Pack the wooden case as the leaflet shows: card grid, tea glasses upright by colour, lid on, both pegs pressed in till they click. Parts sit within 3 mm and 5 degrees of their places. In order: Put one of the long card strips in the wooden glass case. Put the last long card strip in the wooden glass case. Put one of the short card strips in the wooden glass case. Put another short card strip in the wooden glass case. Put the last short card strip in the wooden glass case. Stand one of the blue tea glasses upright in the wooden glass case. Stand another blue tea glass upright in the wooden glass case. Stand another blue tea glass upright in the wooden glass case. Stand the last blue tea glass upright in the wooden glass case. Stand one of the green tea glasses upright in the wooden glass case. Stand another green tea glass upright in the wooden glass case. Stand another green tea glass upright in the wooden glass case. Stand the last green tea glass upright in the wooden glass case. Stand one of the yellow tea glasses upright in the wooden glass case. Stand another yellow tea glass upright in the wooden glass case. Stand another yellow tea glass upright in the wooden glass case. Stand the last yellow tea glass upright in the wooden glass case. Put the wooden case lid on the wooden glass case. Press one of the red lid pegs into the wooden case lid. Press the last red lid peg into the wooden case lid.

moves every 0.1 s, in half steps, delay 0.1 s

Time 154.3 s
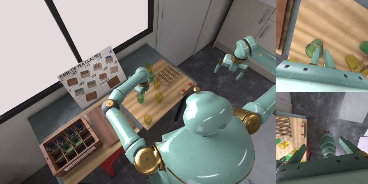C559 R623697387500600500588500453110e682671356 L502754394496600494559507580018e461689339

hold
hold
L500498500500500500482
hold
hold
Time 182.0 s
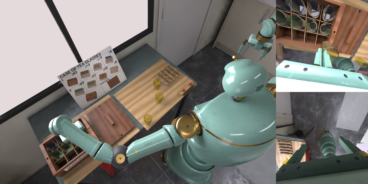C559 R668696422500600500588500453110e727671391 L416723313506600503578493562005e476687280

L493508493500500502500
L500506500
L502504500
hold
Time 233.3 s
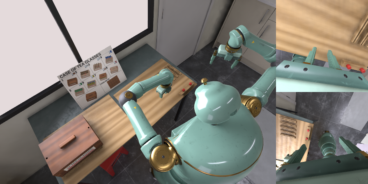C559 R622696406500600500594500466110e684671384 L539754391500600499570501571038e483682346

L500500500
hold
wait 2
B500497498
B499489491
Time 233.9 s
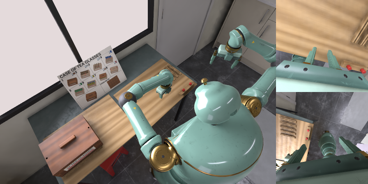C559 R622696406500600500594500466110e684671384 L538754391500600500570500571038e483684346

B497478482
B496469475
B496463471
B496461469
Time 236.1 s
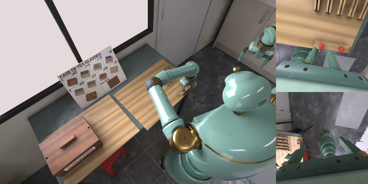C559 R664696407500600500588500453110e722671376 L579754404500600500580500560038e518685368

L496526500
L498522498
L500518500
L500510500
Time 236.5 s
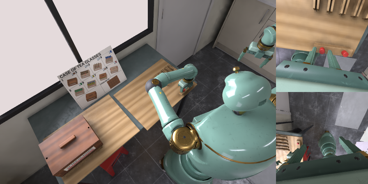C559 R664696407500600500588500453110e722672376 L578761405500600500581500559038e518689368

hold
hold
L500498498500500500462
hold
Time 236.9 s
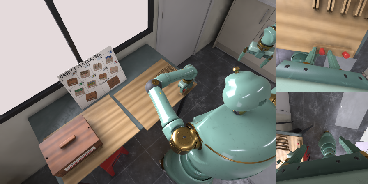C559 R664696407500600500588500453110e722671376 L578763405500600500581500559038e518690368

hold
hold
L500496500
L500478500
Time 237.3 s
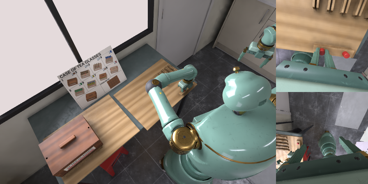C559 R664696407500600500588500453110e722671376 L578763405500600500581500559017e518690368

L500456498
L500428498
L498408498
L487398491
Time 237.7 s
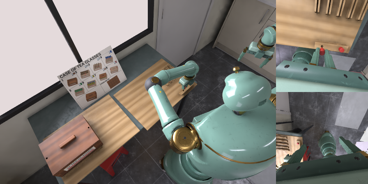C559 R664696407500600500588500453110e722672376 L578751405500600500581500559017e517684368

L469400485
L442418474
L419442463
L406466458500496500500e417484447
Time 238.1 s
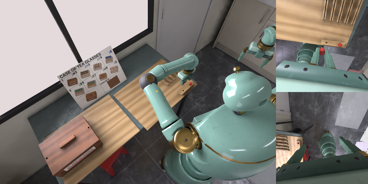C559 R664697407500600500588500453110e722672376 L571733401500600500580500559017e510670363

L400486455
L396496455498494502500
L396498453498492502500
L396500453498494502500
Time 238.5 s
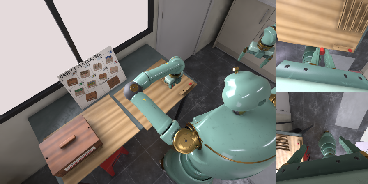C559 R664696407500600500588500453110e722672376 L547728391500600501578499562017e491668349

L396502453498494502500
L396502453498492500500
L396500453498492500500
L396500453498494502500
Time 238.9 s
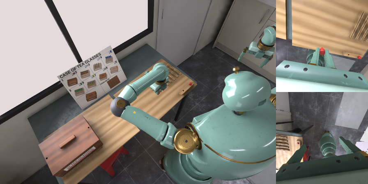C559 R664696407500600500588500453110e722672376 L528728382501600500575499566017e476670330

L396502453498494502500
L396502453498494502500
L396500455498492502500
L396500455500492502500
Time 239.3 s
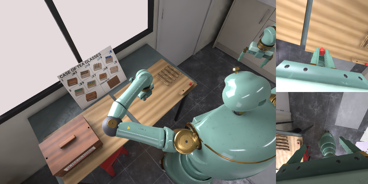C559 R664696407500600500588500453110e722672376 L503728371500600500572500570017e468674310

L396502453500494502500
L396500453498494502500
L396500453498492502500
L396500455500492502500
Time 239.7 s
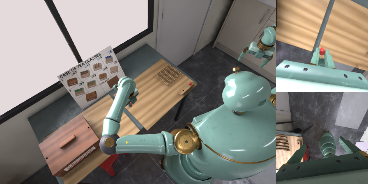C559 R664696407500600500588500453110e722672376 L481728361500600499568500573017e466680292

L394502453500494502500
L396502453498494500500
L396502453498492502500
L396502453500492502500
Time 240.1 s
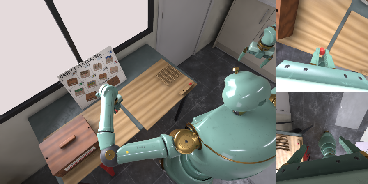C559 R664696407500600500588500453110e722672376 L458728351501600499564500576017e467684281

L394500453500494502500
L394500453500494502500
L396502453500494502500
L398506453
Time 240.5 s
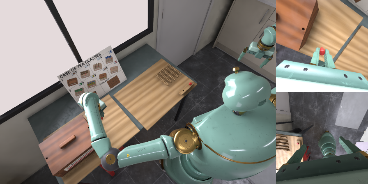C559 R664696407500600500588500453110e722672376 L439728342501600499561500579017e467685277

L404510456
L429518466498498504500
L454522479
L477514490
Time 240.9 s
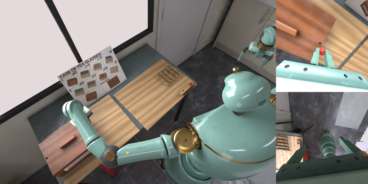C559 R663696407500600500588500453110e722672376 L420731334501600499560500580017e467685280

hold
hold
hold
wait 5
L500508500
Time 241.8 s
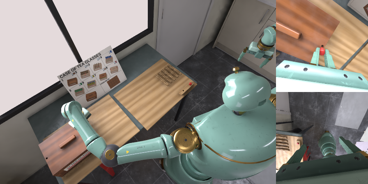C559 R664696407500600500588500453110e722672376 L417732332500600498559501580017e467685281

L500516500502500498500
L500518500
L500516500
L500518500
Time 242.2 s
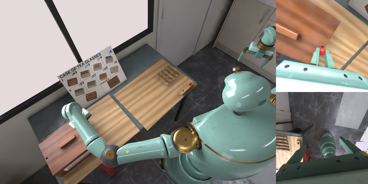C559 R664696407500600500588500453110e722672376 L417735333501600499559500580017e467685280

L502518500
L502510500
L500506500
hold
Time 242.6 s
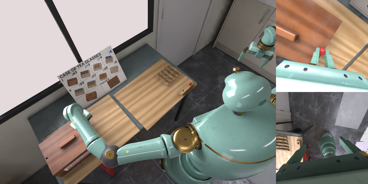C559 R664696407500600500588500453110e722672376 L417738333500600499559500581017e467686280

hold
L500510500
L500518500
L500518500
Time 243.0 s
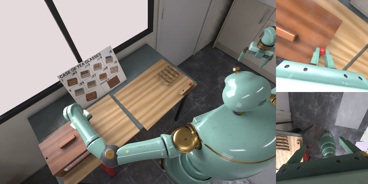C559 R664696407500600500588500453110e722672376 L417739333501600499559500580017e467686280

L500520500
L500522500
L500516500
hold
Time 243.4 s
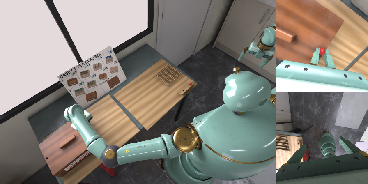C559 R664697407500600500588500453110e722672376 L417741333500600499559500580017e467686280

hold
L500506500
L500500500
L500498500
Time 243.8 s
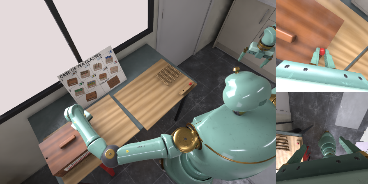C559 R664697407500600500588500453110e722672376 L417741333501600499559500580017e467686280

hold
hold
L502498500500500500521
hold
hold
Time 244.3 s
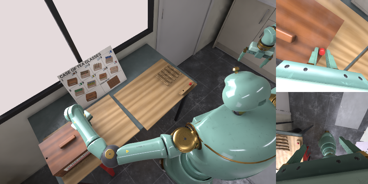C559 R664696407500600500588500453110e722672376 L417741333501600499559500580038e467686280

hold
L500484500
L500460500
L521452508
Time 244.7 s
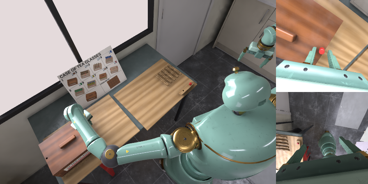C559 R663696407500600500588500453110e722672376 L417739333501600499559500580038e467686280

L560462526
L586476539
L596488544
L600496547
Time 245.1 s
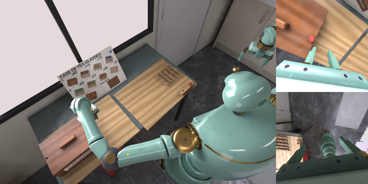C559 R664696407500600500588500453110e722672376 L430731339500600499559501580038e467685278

L602500547
L602500547
L602498547e493490523
Re500496498 L602500547e495484532
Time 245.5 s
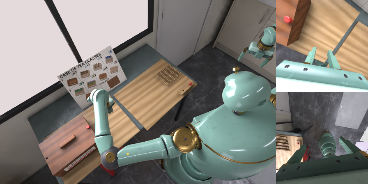C559 R664696407500600500588500453110e722672376 L452731350500600499559501580038e467685278

L602500547e494486540
L602500547e493488548
L601500549e496484556
L600500547
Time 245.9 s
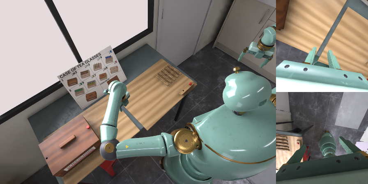C559 R664697407500600500588500453110e722672376 L474731360500600499559501581038e466682287

L602500547
L602500545
L602500547
L600500547
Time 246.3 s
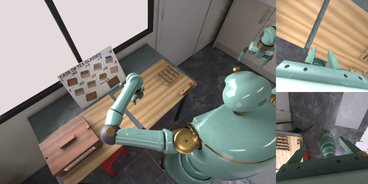C559 R664696407500600500588500453110e722671376 L493731369500600499559501580038e466678302

L600500547
L600500547
L602500547
L602500547
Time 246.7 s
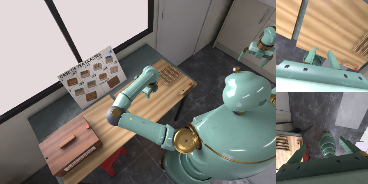C559 R664696407500600500588500453110e722671376 L517731381500600499559501580038e471674321

L602500547
L602500547
L600500547
L600500547
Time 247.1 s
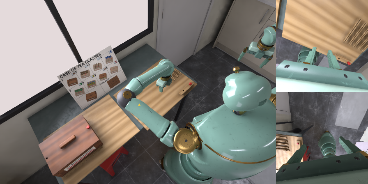C559 R664696407500600500588500453110e722671376 L539731392500600499559501580038e483670341

L600500547
L602498547
L602498547
L600502547
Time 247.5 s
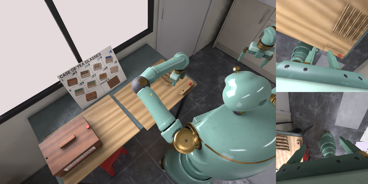C559 R664696407500600500588500453110e722671376 L560731402500600499559501580038e501667357

L600506547
L598516547
L594532546
L580552539
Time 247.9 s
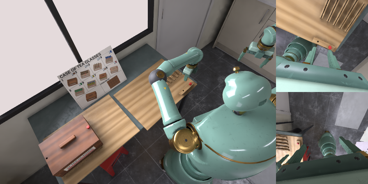C559 R664696407500600500588500453110e722671376 L582733412500600499559501580038e522669367

L559574528
L536578518
L517564510
L506544505
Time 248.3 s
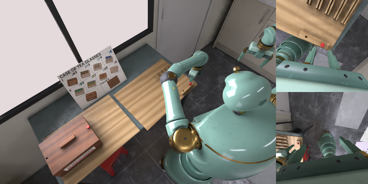C559 R664697407500600500588500453110e722672376 L593748418500600499559501580038e537680372

L502526500
L500512498
L500506500
hold
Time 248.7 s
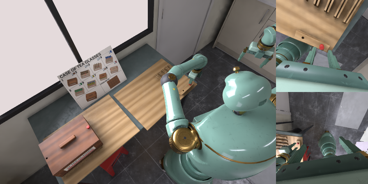C559 R664696407500600500588500453110e722672376 L593753418500600500559500580038e538684372

hold
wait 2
L500514498
L498528496
L498530496
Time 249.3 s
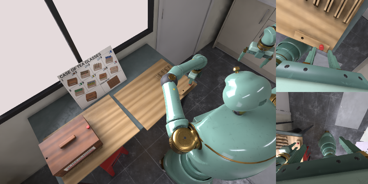C559 R664696407500600500588500453110e722672376 L594755418500600500559500580038e539685372

L500526498
L500524498
L500518500
L500508500
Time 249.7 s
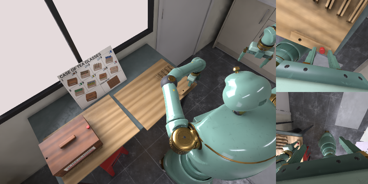C559 R664696407500600500588500453110e722672376 L593761418500600500559500580038e539689372

hold
hold
L500500500500498500462
hold
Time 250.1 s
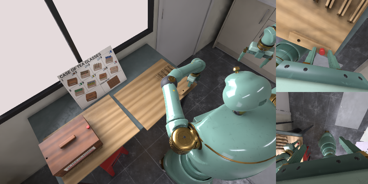C559 R664696407500600500588500453110e722672376 L593762418500600500559500580038e539690372

hold
hold
L500496498
L500478498
L500456498
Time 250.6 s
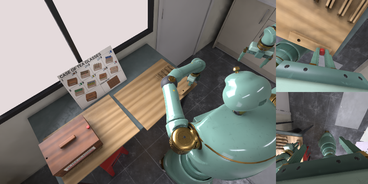C559 R664697407500600500588500453110e722672376 L593762418500600500559500581017e539690372

L500430498
L498410498
L494398497
L489396493
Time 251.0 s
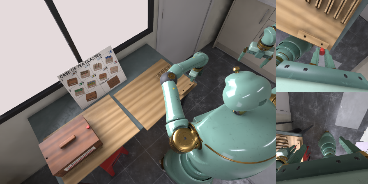C559 R664697407500600500588500453110e722672376 L593748418500600501559499581017e537681372

L468404482
L445420470
L422444462
L408468454
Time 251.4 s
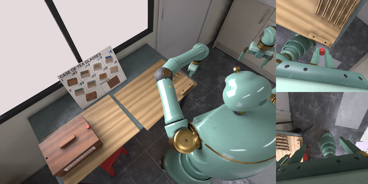C559 R664697407500600500588500453110e722672376 L587728414500600501559499581017e529667369

L405486452
L403496449
L401500451e409504452
L401500451e411508446
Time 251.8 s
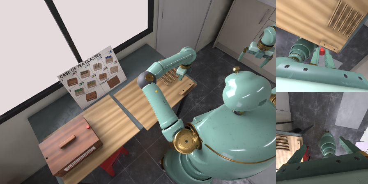C559 R664697407500600500588500453110e722672376 L564723403500600501559499581017e508663360

L401502451e418508439
L401500449e423508433
L401502449
L399502451498500502500
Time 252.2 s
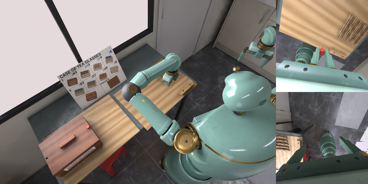C559 R664696407500600500588500453110e722672376 L542723392501600501559499581017e489665346

L401502451
L401500451
L401500449
L401502449
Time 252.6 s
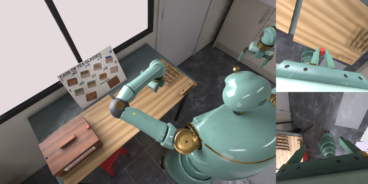C559 R664697407500600500588500453110e722672376 L523723383500600500559500581017e476668328

L401502451
L401502451
L403502451
L401502449
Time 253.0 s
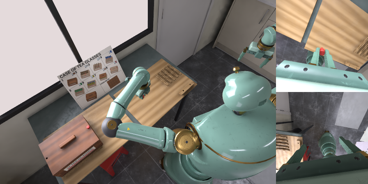C559 R664696407500600500588500453110e722672376 L502723373501600500559500581017e468673308

L401500449
L401500451
L399502451
L399502451498500502500
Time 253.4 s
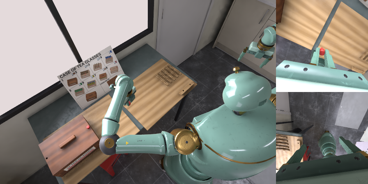C559 R664696407500600500588500453110e722672376 L478723361501600500559500581017e466678291

L401502449
L403502449
L401500451
L401500451
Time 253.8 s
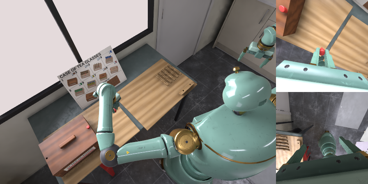C559 R664696407500600500588500453110e722672376 L457723350501600499559500581017e467683281

L401502449
L401502449
L399502449
L401502451
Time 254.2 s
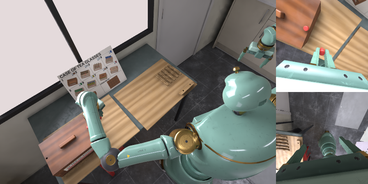C559 R664696407500600500588500453110e722672376 L435723339501600499559500581017e467684277

L405502452
L408504454
L429510464
L454512477
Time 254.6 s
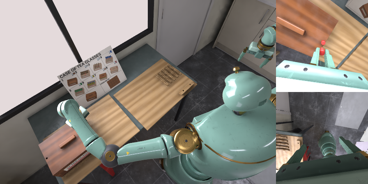C559 R664696407500600500588500453110e722672376 L417724331501600499559500581017e467683280

L477508488
hold
L498500498500500502500
hold
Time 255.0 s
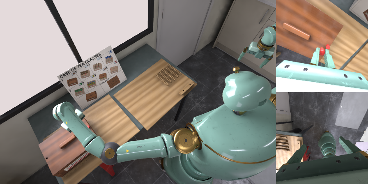C559 R664696407500600500588500453110e722672376 L411725328500600499559501581017e466683282

L500500498
B499503500
B496510500
B494517499
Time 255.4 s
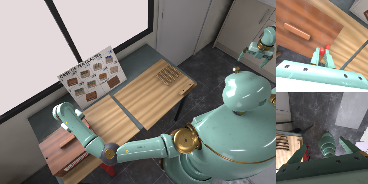C559 R663697407500600500588500453110e722672376 L411725327500600498559502581017e466683282

B492523499
B490529500
B488534500
B487538499
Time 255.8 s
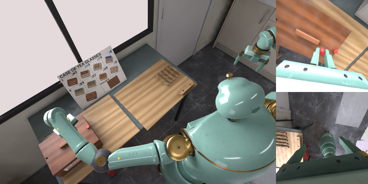C559 R655697400500600500588500453110e714672369 L403725321500600498559501581017e458683275

B486541499
B485543500
B485543500
B485543499
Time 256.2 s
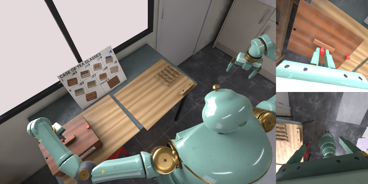C559 R639696387500600500588500453110e699672358 L386726308500600499559501581017e443683264

B485542499
B486539499
B488535500
B490530500
